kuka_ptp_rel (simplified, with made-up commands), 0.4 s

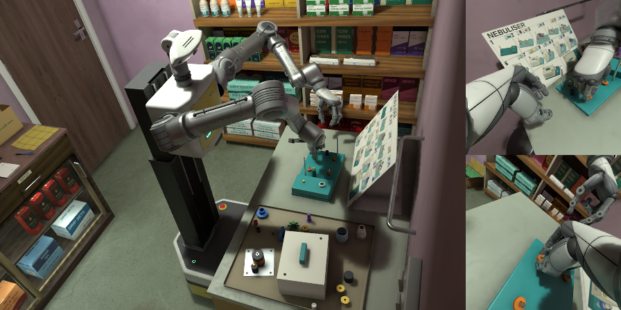R joints 113 13 -122 102 139 0 -31, 504 158 32, 0 1 -100, -5 100 1, 6, tips 16 35 134, 17 66 136, 7 48 68, -11 46 61. L joints 26 89 -47 132 58 -26 51, 529 300 108, -1 -38 -93, -94 31 -11, 32, tips 15 -27 134, 25 -74 136, 7 -75 135, -11 -43 71. Torso joints 664. Base. Camera 832 -1061 1168, -39 65 -65, 91 37 -18

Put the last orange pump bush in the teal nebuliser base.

R: GRIP(13.4)
R: SET_thumb({thumb_x -1.4, thumb_y -7.2, thumb_z 0.2})
R: SET_index({index_x -1.3, index_y 7.8, index_z 0.1})
R: SET_middle({middle_x 0.1, middle_y -1.1, middle_z 3.0})
R: SET_ring({ring_x 0.0, ring_y -1.0, ring_z 3.1})
L: GRIP(31.5)
